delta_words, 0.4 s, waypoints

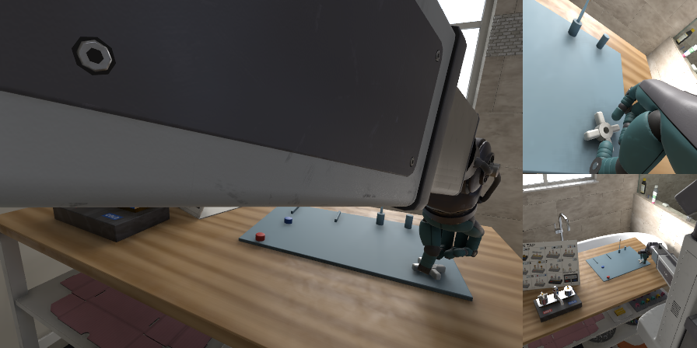R 308 250 403, 0 100 0, 73 0 68, 15, tips 17 24 104, 17 71 105, 6 36 87, -8 32 78, -18 33 71. Base. Camera 273, 1 22 98, 100 -3 0

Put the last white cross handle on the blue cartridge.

R right 1 down 16 away 1 close 1i500500500m500500500r500500499l500500501
